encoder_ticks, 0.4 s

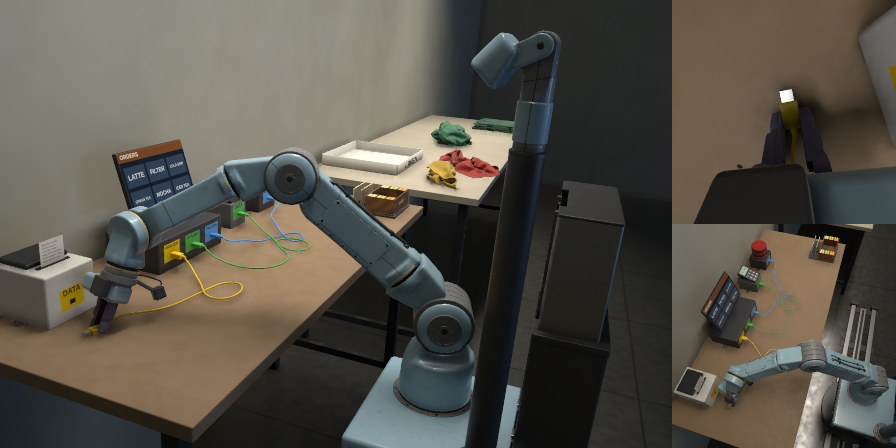R joints -15 45 8 75 6 55 -81, 660 280 15, 11 41 -90, 96 -27 0, 16. Torso joints 343. Base. Camera -112 1083 583, 34 -89 -31, -93 -37 6
1881,2557,2141,2905,2112,2672,1126,16,343,0,0,2048

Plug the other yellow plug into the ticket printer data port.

1854,2521,2102,2930,2129,2645,1226,0,343,0,0,2048
